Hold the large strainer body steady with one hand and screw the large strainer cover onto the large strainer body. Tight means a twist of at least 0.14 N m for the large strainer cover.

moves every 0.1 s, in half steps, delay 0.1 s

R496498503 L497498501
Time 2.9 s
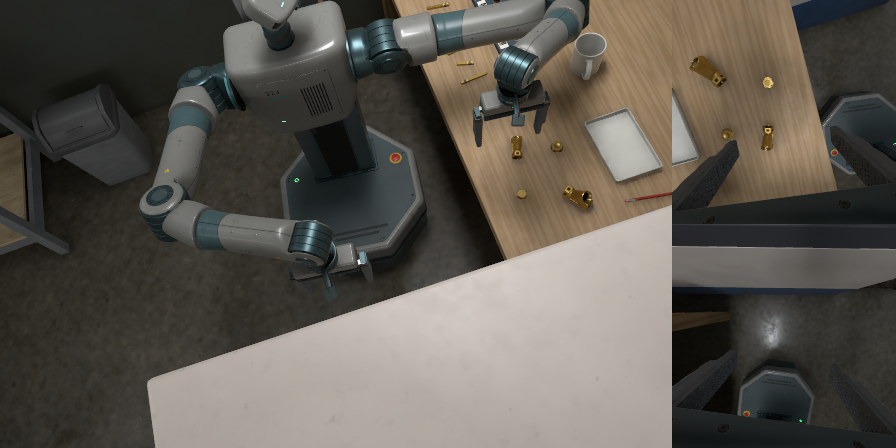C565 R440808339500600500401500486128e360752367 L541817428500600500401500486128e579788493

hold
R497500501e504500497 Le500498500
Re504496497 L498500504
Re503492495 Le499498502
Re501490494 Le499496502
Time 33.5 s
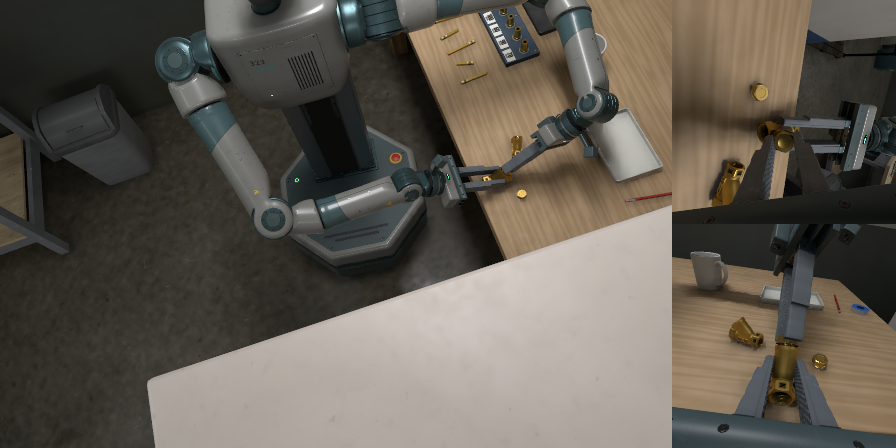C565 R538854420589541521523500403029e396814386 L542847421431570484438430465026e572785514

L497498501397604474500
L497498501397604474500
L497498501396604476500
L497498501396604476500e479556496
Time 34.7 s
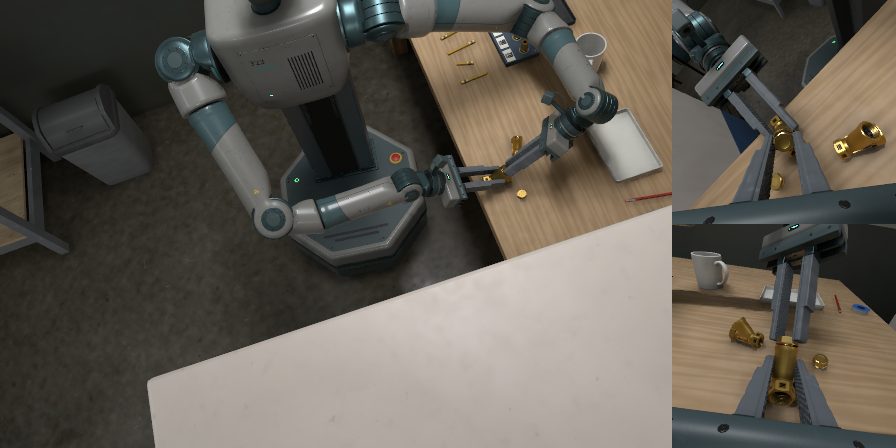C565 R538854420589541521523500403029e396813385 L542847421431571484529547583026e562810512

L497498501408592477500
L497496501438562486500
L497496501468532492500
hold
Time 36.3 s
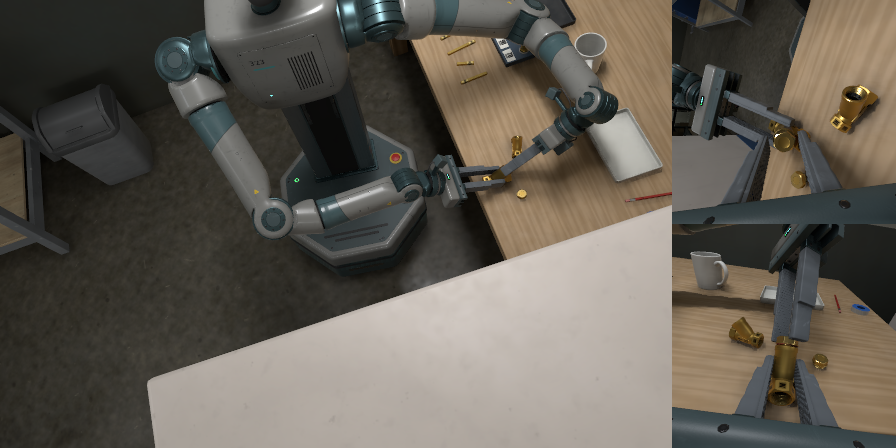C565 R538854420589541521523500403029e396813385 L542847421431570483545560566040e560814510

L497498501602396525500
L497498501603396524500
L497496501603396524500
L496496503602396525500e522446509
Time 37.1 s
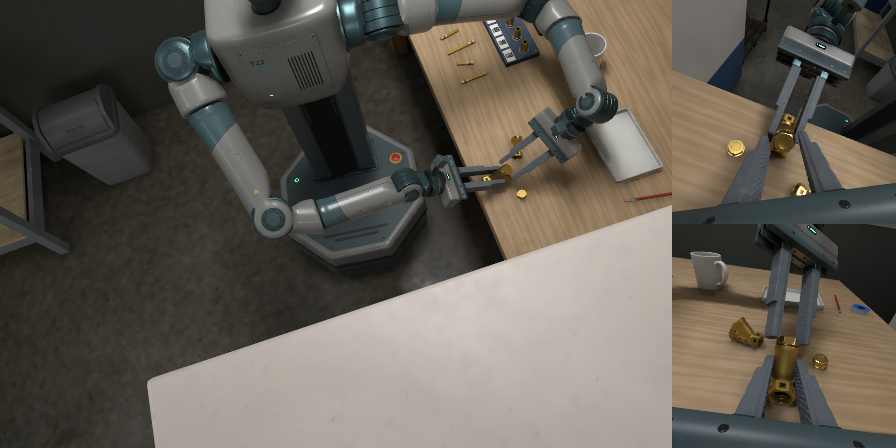C565 R538854420589541521523500403029e396813385 L542847421431570483440456567040e567798514

L497496501602396525500e520446497
L497496501603396524500
L497498501603396524500
L496498503602396525500e517446493
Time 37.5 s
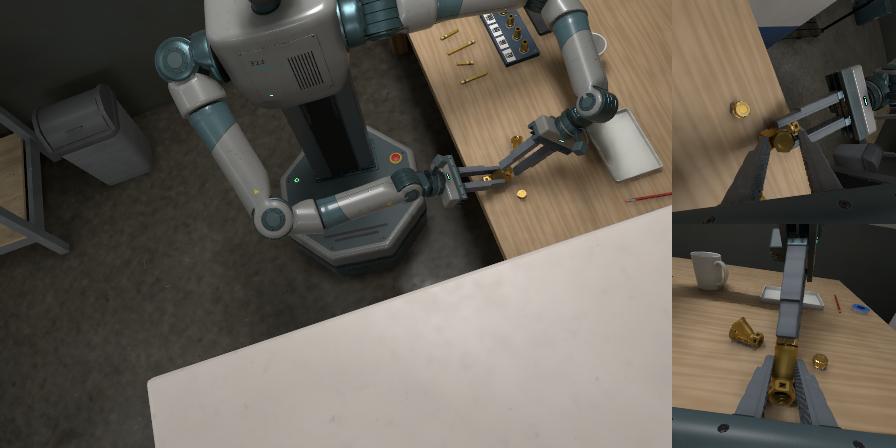C565 R538854420589541521523500403029e396813385 L542847421431570483430429491040e570790514

L496498503602396525500
L498498504602396525500
L499498502600398524500
L499498502579420518500
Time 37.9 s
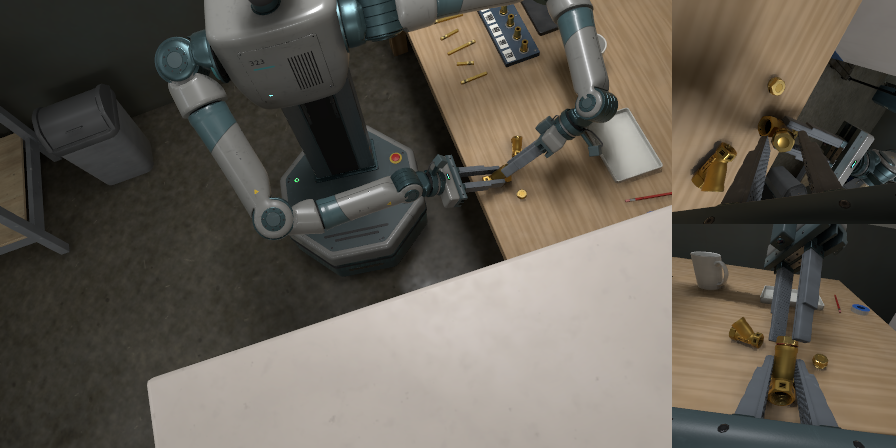C565 R538854420589541521523500403029e396813386 L542847421431570484473454416040e573781513

L497496501548450511500
hold
hold
L497498501502498501500
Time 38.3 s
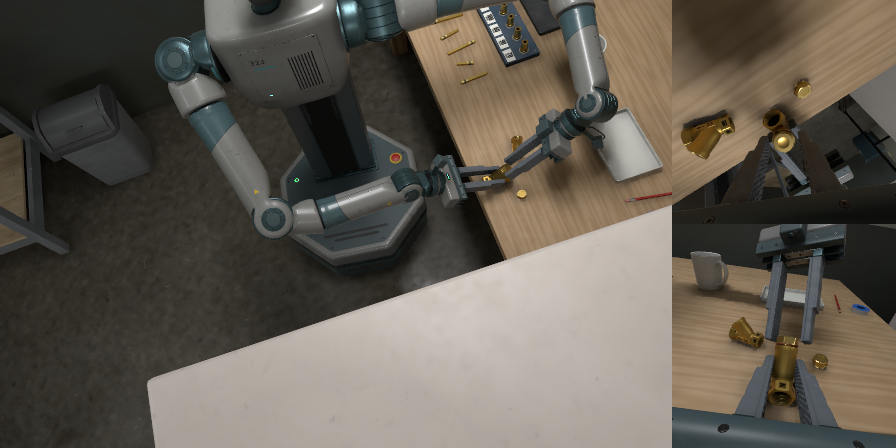C565 R538854420589541521523500403029e396813385 L542847421431571484494472404040e573779513

L499498502500500500460
hold
hold
hold
L497496501498502499500
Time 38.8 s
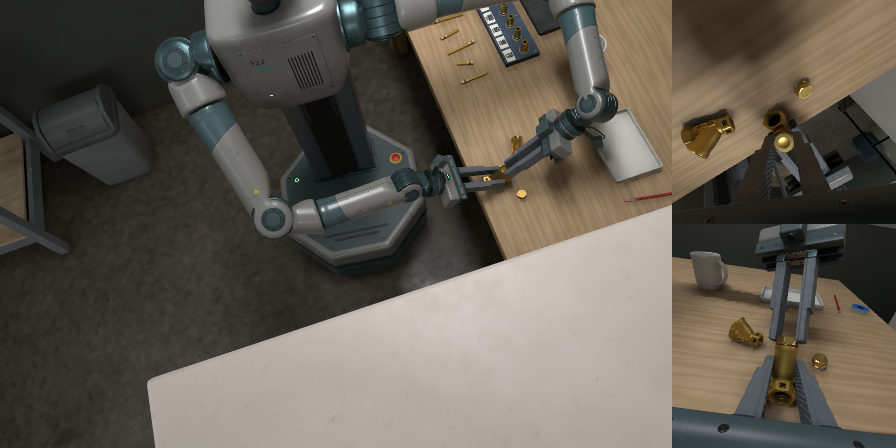C565 R538854420589541521523500403029e396814386 L542847421431570484494472404026e573779513

L497496501474526493500
L497496501442558486500
L497496501416584479500
L499496502402598476500
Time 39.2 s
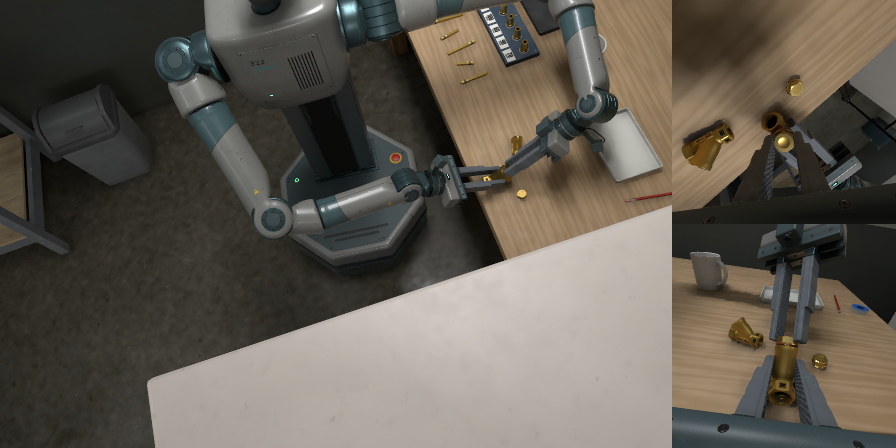C565 R538854420589541521523501403029e396814386 L542847421431571484476457413026e573780513

L499498502398602475500
L497498501396604476500
L497498501396604476500e484552501
L497496501397604474500
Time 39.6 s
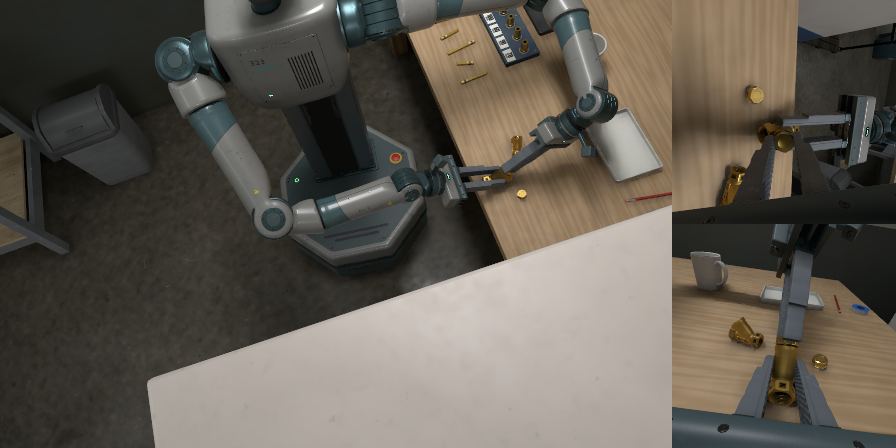C565 R538854420589541521523500403029e396814386 L542847421431570484434429474026e571788514

L497496501397604474500
L497496501397604474500
L497498501397604474500
L499498502396604476500e480552492
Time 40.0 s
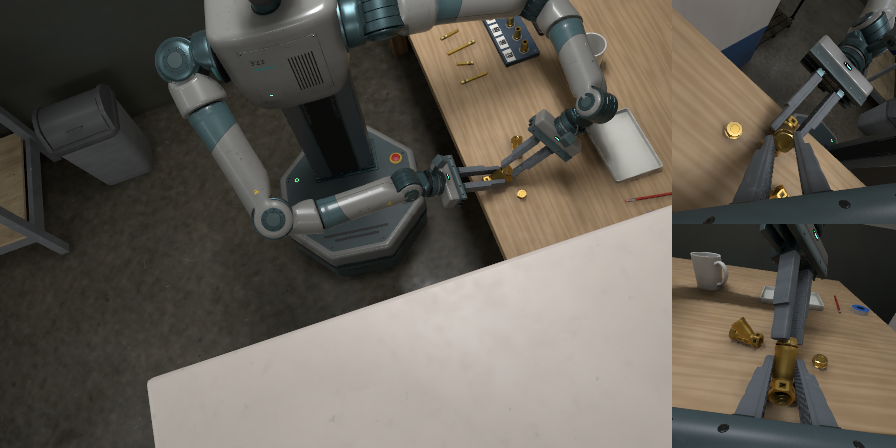C565 R538854420589541521523500403029e396814386 L542847421431571484434448554026e568797514

L499498502396604476500
L499498502396604476500
L497496501397604474500
L497496501397604474500
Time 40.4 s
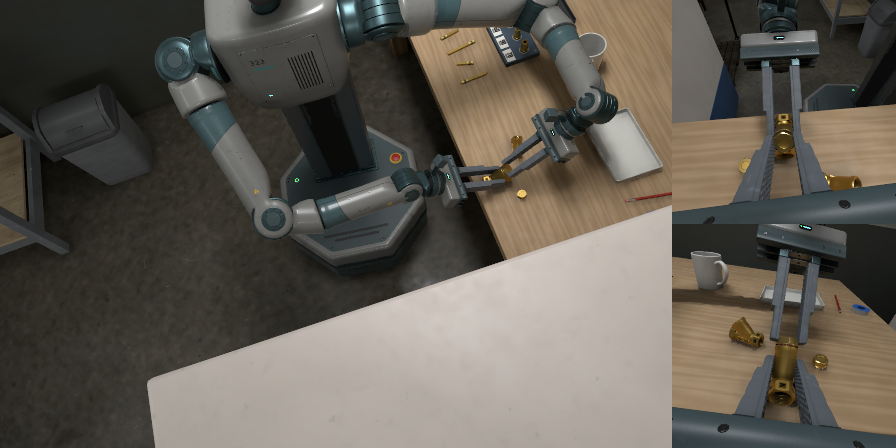C565 R538854420589541521523500403029e397813385 L542847421431570484478500597026e564805513

L497496501397604474500
R496498503500500500500 L497496501396606476500
L497498501396606476500e481538484
L497498501397602476500
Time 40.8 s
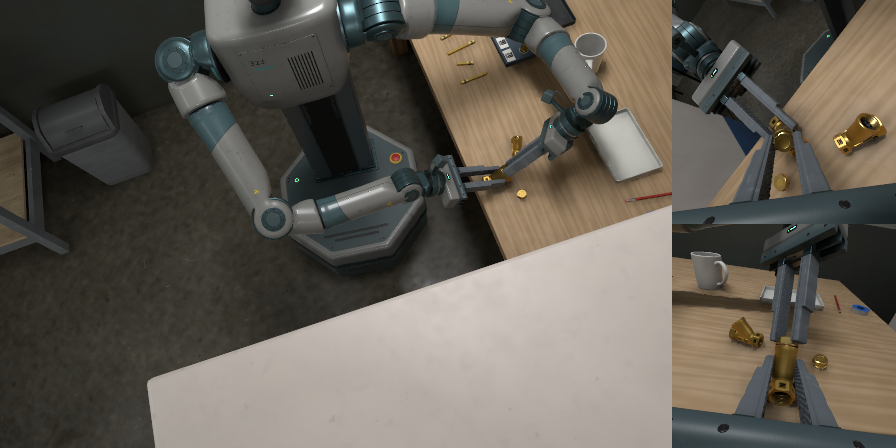C565 R538854420589541521523500403029e396814386 L542847421431571484536553577026e561813511

L499496502421578482500
L499496502454546490500
hold
hold
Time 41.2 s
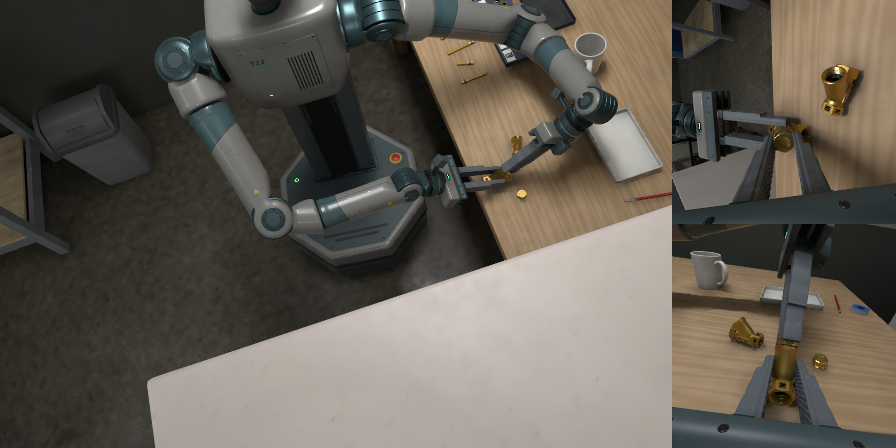C565 R538854420589541521523500403029e396814386 L542847421431571484565570530026e558818509

hold
hold
L499496502500500500514
hold
hold
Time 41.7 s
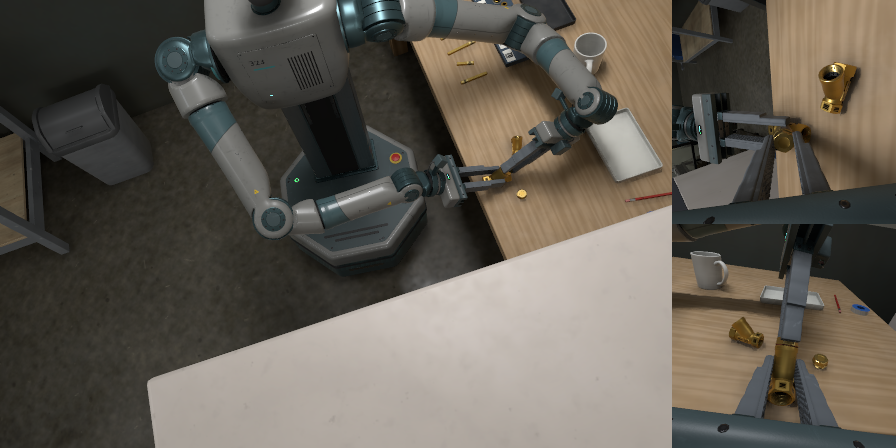C565 R538854420589541521523500403029e396814386 L542847421431571484565570528031e558818509

L497498501
L497498501510488503500e512480508
L497498501540458509500e525454517
L496498503570426516500
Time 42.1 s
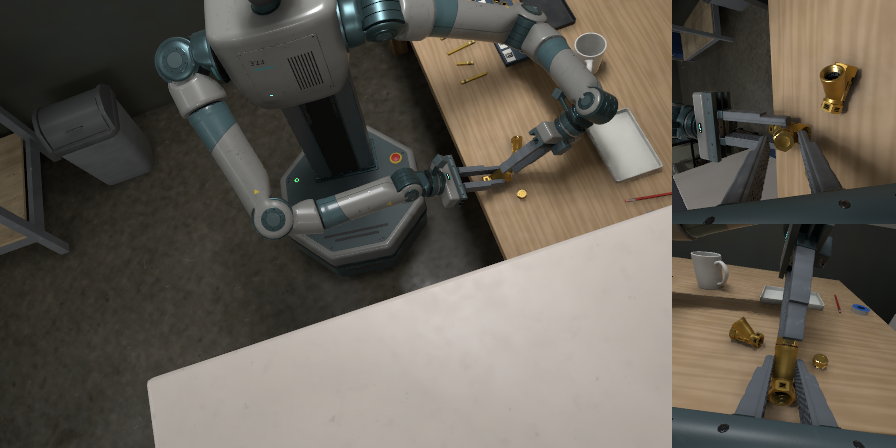C565 R538854420589541521523500403029e396814386 L542847420431570484562569537040e560815510

L496498503592406523500e529442517
L496498503598398524500
L499498502600396524500
L499496502600396524500
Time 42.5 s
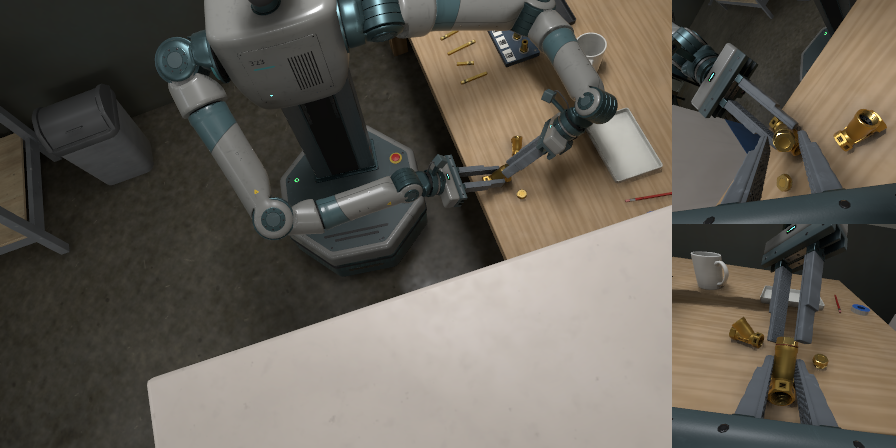C565 R538854420589541521523500403029e396814386 L542847421431571484519539590040e564807513

L499498502597400525500
L497498501595402524500
L497498501596400523500
L497496501600398524500
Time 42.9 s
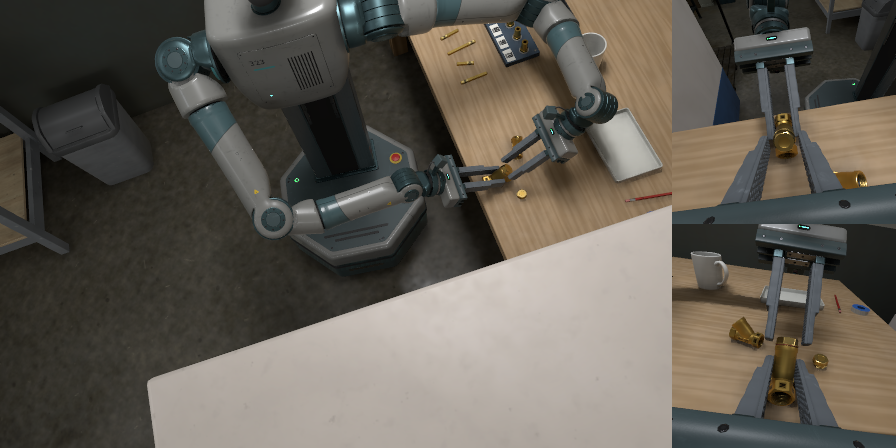C565 R538854420589541521523500403029e396814385 L542847421431570483463485592040e567800514

L499496502602396525500
L499496502602396525500
L499498502602396525500
L497498501602396525500
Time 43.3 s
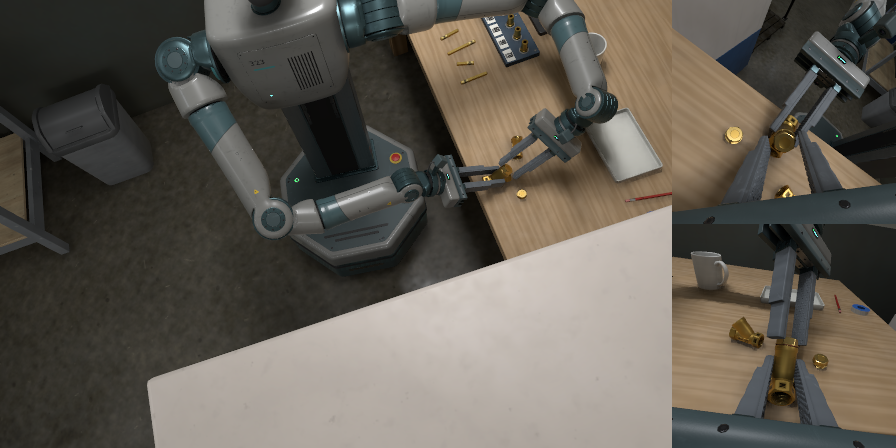C565 R538854420589541521523500403029e396814385 L542847421431570483429439535040e569792514

L497498501602396525500
L497498501602396525500e517448493
L496498503602396525500
L496498503602396525500
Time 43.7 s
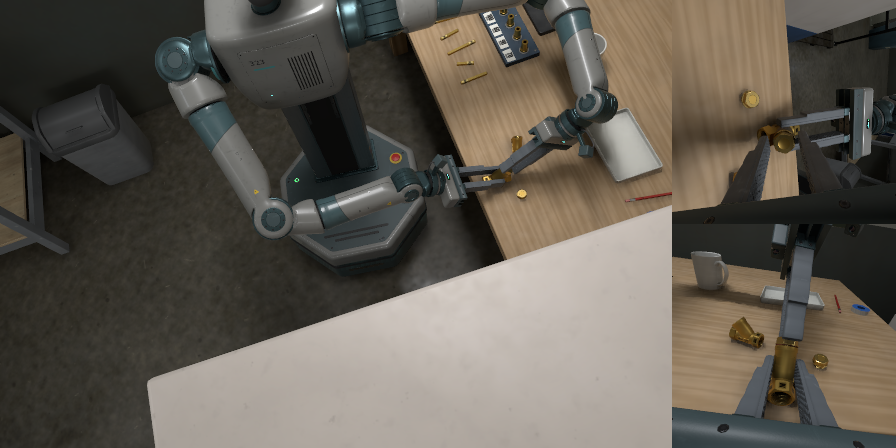C565 R538854420589541521523500403029e396814385 L542847421431570483437430465040e571786514

L496496503602396525500
L497496501595404522500
L499496502570430516500
L497498501540458509500
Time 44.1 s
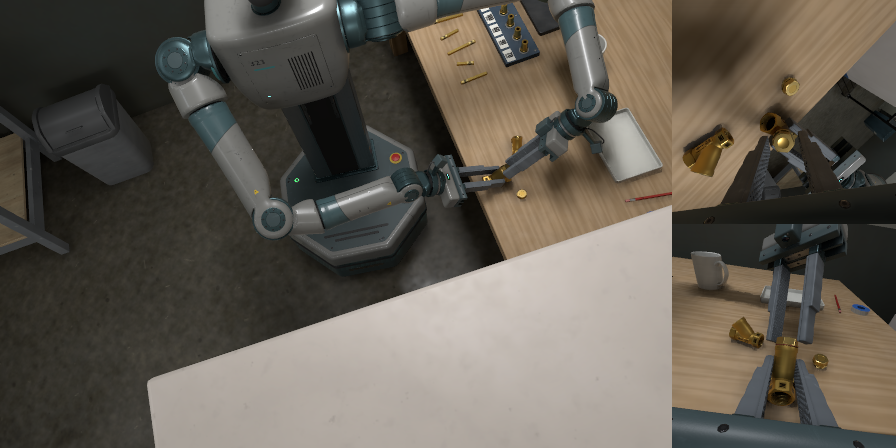C565 R538854420589541521523500403029e396814385 L542847421431571484482462409040e573780513

hold
hold
hold
L498498504500500500460
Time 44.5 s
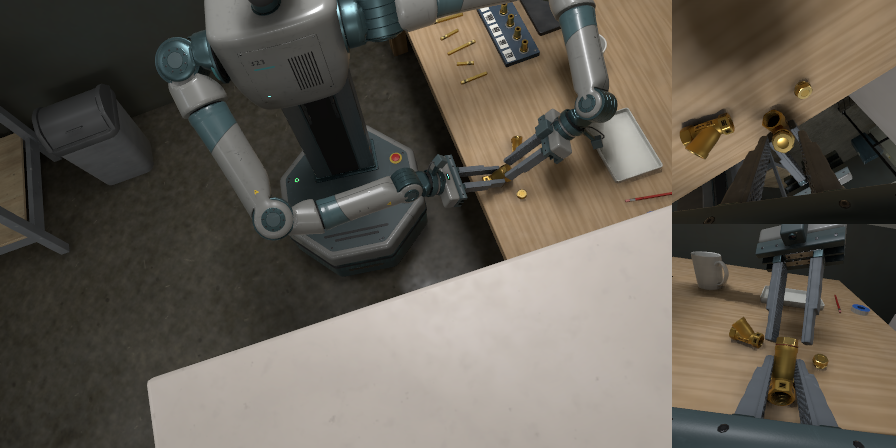C565 R538854420589541521523500403029e396814385 L542847420431571483495472404040e573779513

hold
hold
L497496501
L497496501492508498500
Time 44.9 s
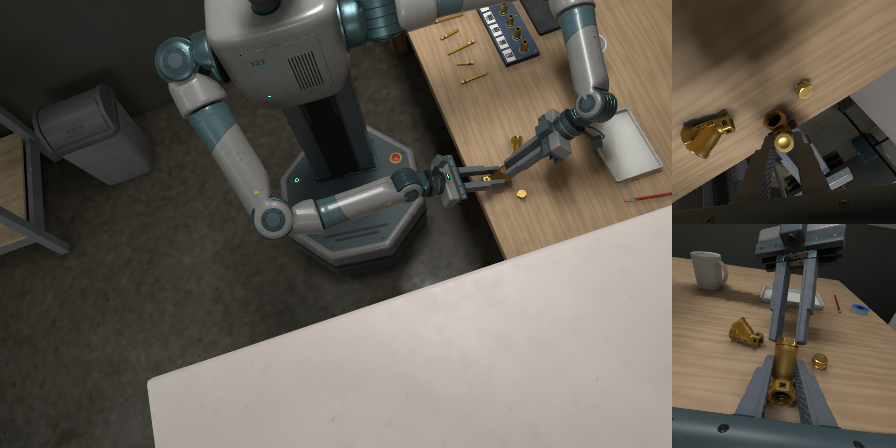C565 R538854420589541521523500403029e396814386 L542848421431570483495473404026e573779513

L497496501466536492500
L497496501436566485500
L497496501412588479500
L497496501404598477500
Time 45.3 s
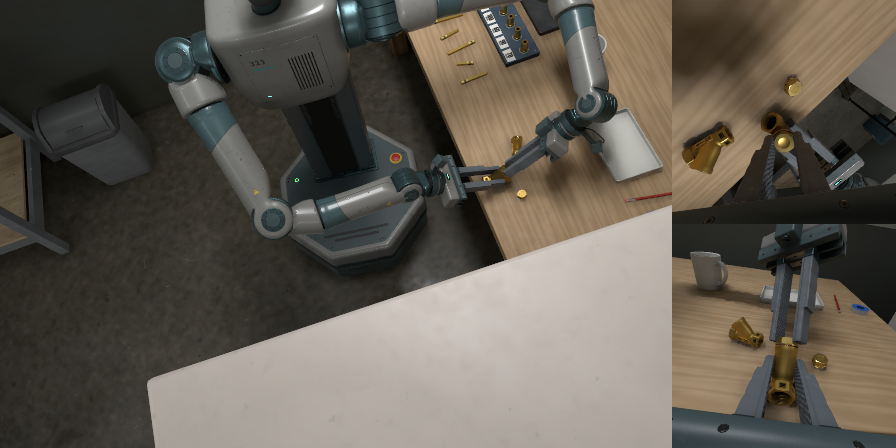C565 R538854420589541521523500403029e396814386 L542848421431570484473454415026e573780513

L499496502400602476500e487544503
L499496502400602476500
L497496501398602475500
L497498501398602475500e485548499
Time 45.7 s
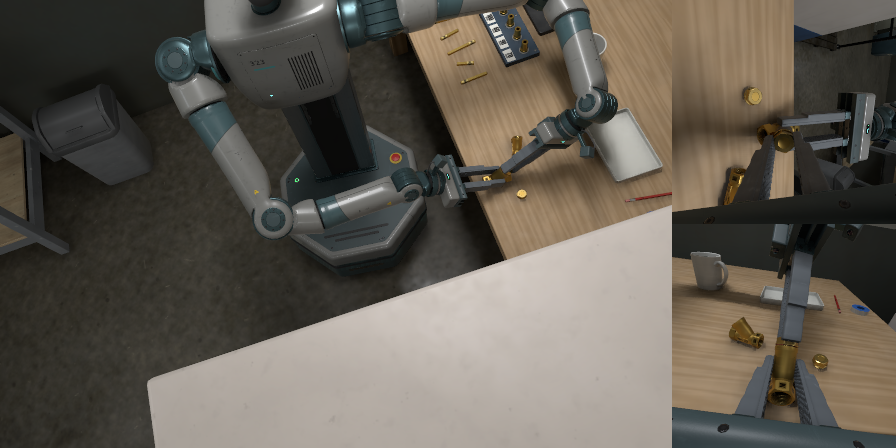C565 R538854420589541521523500403029e396814386 L542847421431570484431429488026e570790514

L497498501398602475500
L499498502400602476500
L499498502400602476500
L499498502398602475500
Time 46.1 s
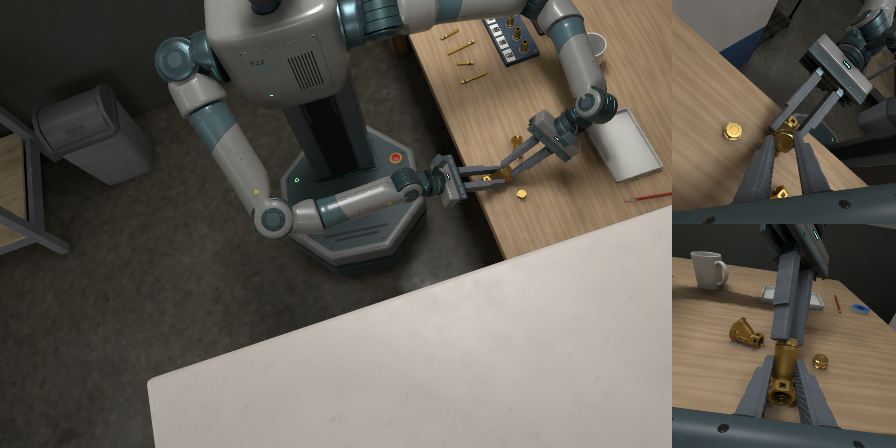C565 R538854420589541521523500403029e396814386 L542848421431570484435448555026e568796514

R497498501 L497498501398602475500e480550492
L497498501398602475500
L498498499398602475500
L500498500400602476500
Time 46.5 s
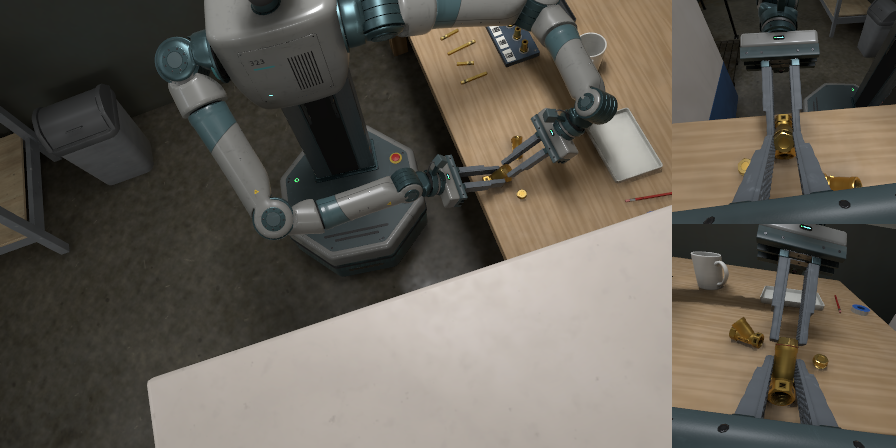C565 R538854420589541521523500403029e396813386 L542848421431571484485507599026e564806513

L499498502400602476500
L499498502402598476500
L499498502415582481500
L497498501436564485500
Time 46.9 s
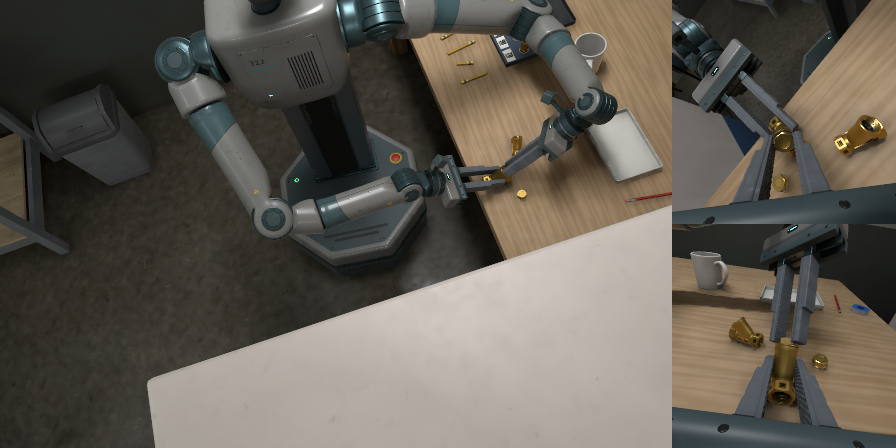C565 R538854420589541521523500403029e397813386 L542848421431571484539555574026e560814511

L497496501455544491500
L497496501471528494500
hold
hold
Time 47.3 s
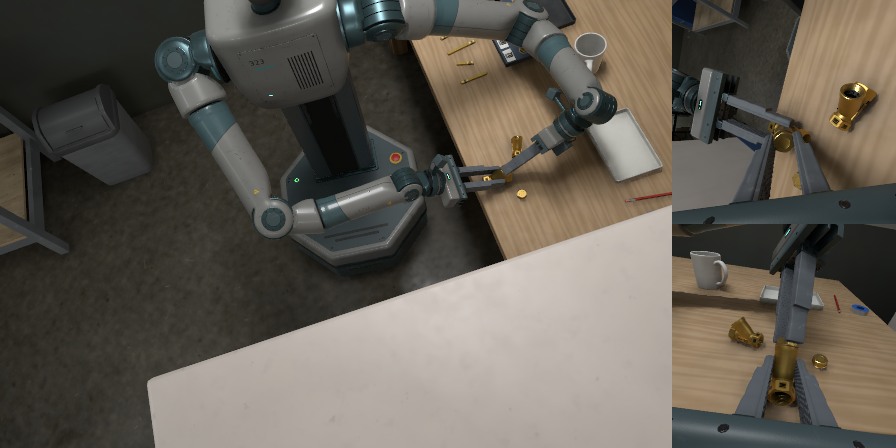C565 R538854420589541521523500403029e396814386 L542848421431571484554565553026e559816510

L499496502496502500500
hold
hold
L499496502498502499522
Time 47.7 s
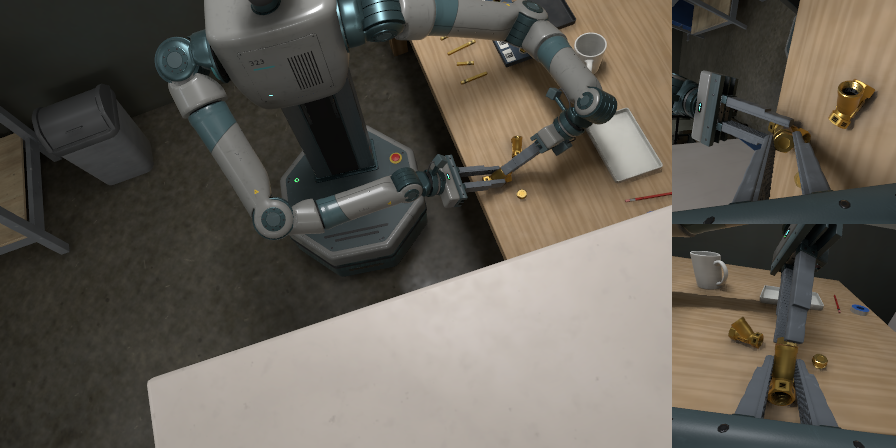C565 R538854420589541521523500403029e396814386 L542848421431571484555565552026e559816510

hold
hold
L497498501
R498498504500500500531
L503494504e512482504
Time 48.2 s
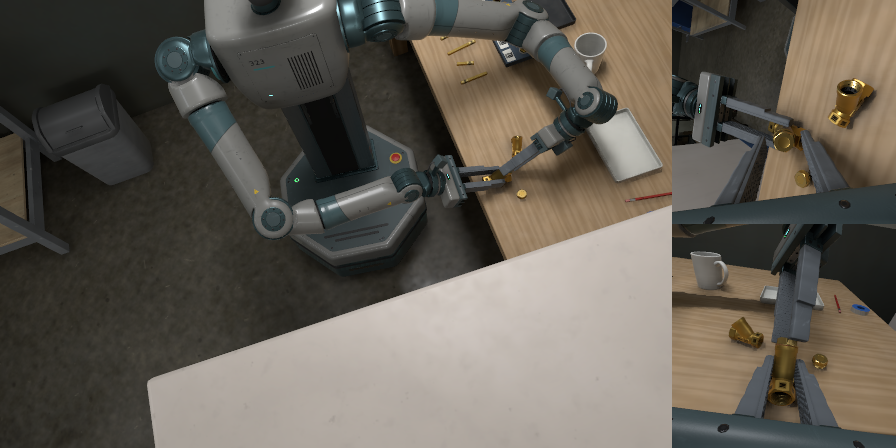C565 R538854420589541521523500403029e396813385 L542847421431571484555566552048e559816510

L511484505e522460509
L520472508503496499500e530446511
L528460507509490496503
R491494500 L523460507520480488500
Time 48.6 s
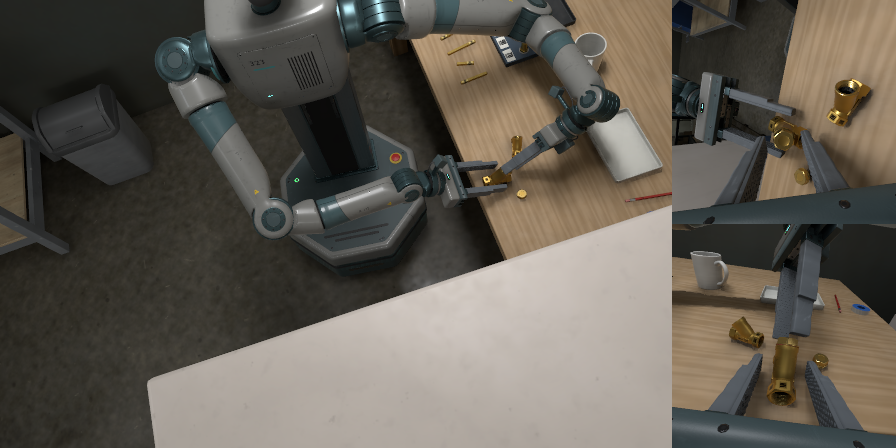C565 R538854420589541521523500403060e397814386 L544845421431571484555565552048e563809512

R479488496 L510466503533468479500
R458478490 L491476500542454470500
R436466485 L479484496550444465505
R415452481 L473488495549436462500
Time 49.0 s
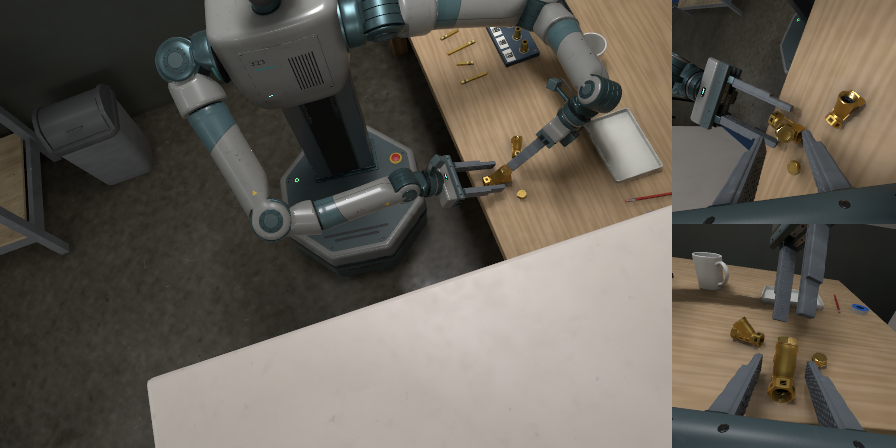C565 R536853419589541521523500403060e394814384 L546841422441579486551551569051e566803512

R401438478e412474452 L471490494545432460503
R401430478e413464451 L471492496540428458500
R406432481 L471492496536426456500
R428444488 L469492495529426457500
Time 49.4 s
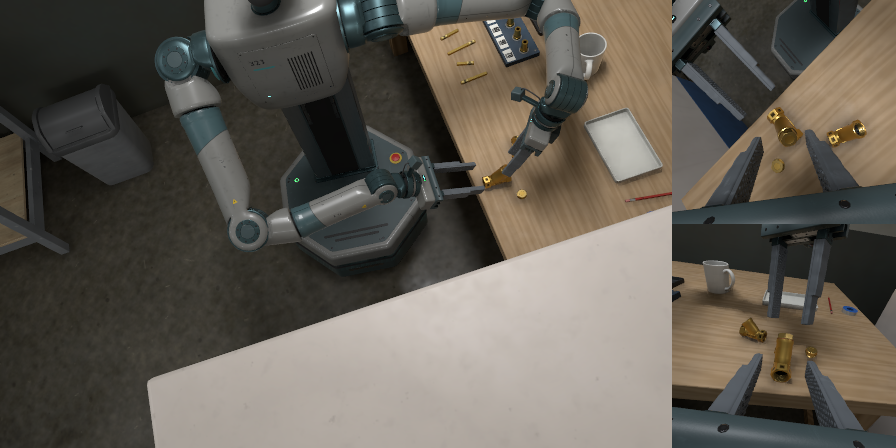C565 R522844415589541521523500403060e380812378 L542839421465593491529519594059e571792510

R450460492 L471492494524428458503
R472478497 L475492496517438464500
L480492499511450470500
L487494500506466480500
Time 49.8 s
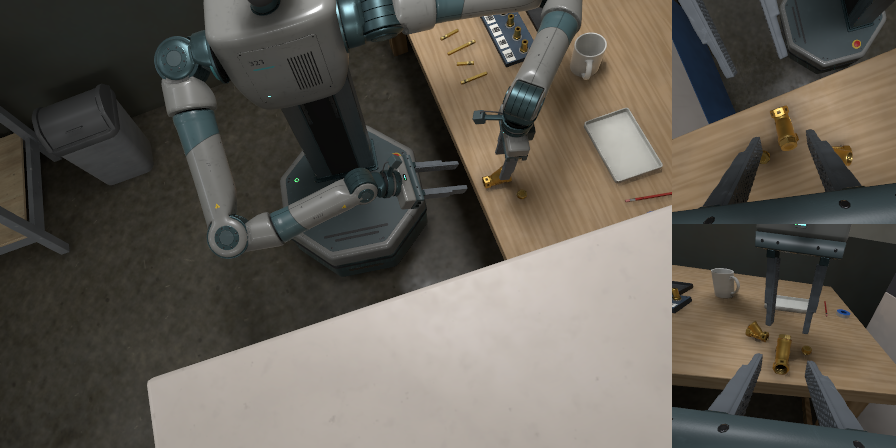C565 R512837413589541521523500403060e371808373 L538838419494600498488501599062e578768496

hold
hold
hold
hold
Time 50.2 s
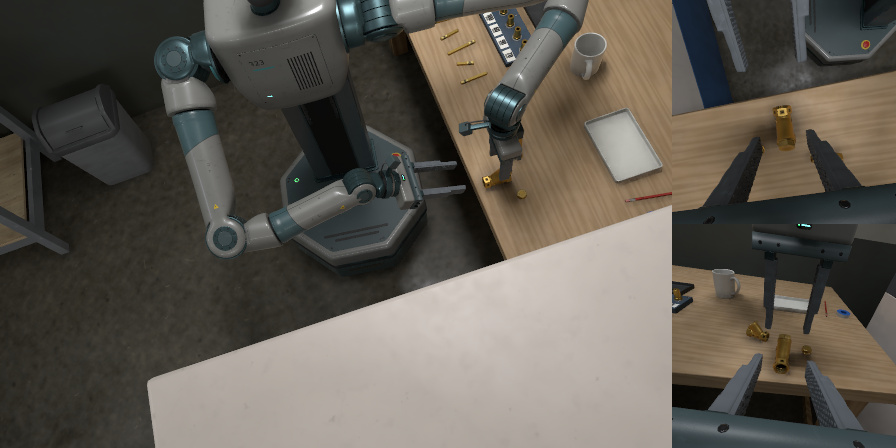C565 R511837413589541521523500403060e371807373 L536838419500600499477501597062e579762492

hold
L496508503
L498520504501500498497
L498542504
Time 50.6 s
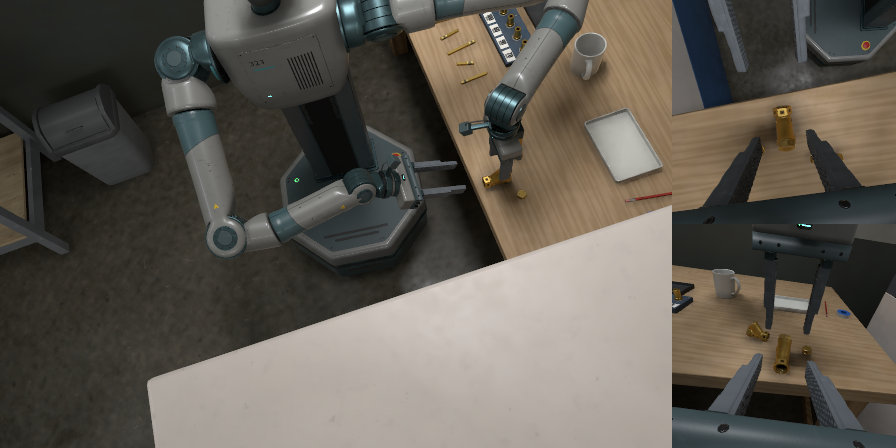C565 R512837413589541521523500403060e371807373 L536839419500600499477501597062e579762492

L499558502502500501500
L497568501
L499568502
L496554503
